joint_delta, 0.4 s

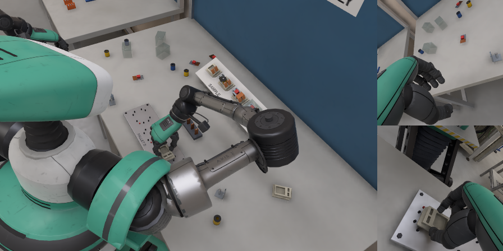R joints -67 142 58 110 137 -66 -99, 322 -74 42, -2 0 -100, -86 51 2, 17, tips 14 24 124, 15 68 125, 6 45 63, -10 43 56, -22 41 51. L joints 73 116 -60 126 105 -53 -4, 376 412 186, 1 0 -100, -97 26 -1, 39, tips 15 -20 124, 21 -74 125, 4 -74 125, -12 -75 122, -28 -77 109. Torso joints 256. Base. Camera -123 -401 846, 56 30 -77, 50 -87 2

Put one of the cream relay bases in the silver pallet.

R503513474493509519480485t501514496i502486497m500499500r500500500l501499500 L499500498500498502501501t500500500i500500500m500499500r500500500l500500500 T501
